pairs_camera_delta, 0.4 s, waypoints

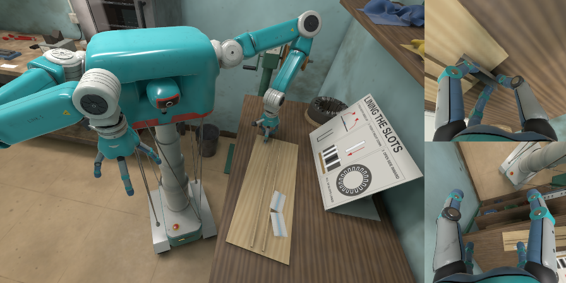R -210 65 520, -3 70 71, 95 -19 24, 126, tips 0 -73 123, 72 0 123, 0 72 123, -72 0 123. L 272 -47 1014, 9 61 79, -94 -20 26, 11, tips 0 11 124, 42 0 122, 0 -13 124, -101 0 103. Base. Camera 1605, 3 -71 -71

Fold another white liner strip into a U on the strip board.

R: position x=+0 y=+0 z=+0 rotation rx=+0.1 ry=+0.0 rz=+0.0 thumb thumb_x=+0 thumb_y=+0 thumb_z=+0 index index_x=+0 index_y=+0 index_z=+0 middle middle_x=+0 middle_y=+0 middle_z=+0 ring ring_x=+0 ring_y=+0 ring_z=+0 | L: position x=+1 y=+0 z=+1 rotation rx=+0.5 ry=+0.0 rz=-0.1 grip=+10 thumb thumb_x=+0 thumb_y=+7 thumb_z=-4 index index_x=-1 index_y=+2 index_z=+1 middle middle_x=+0 middle_y=-4 middle_z=-1 ring ring_x=+0 ring_y=+0 ring_z=+0 | base forward=+0 left=+0 turn_left=+0.0
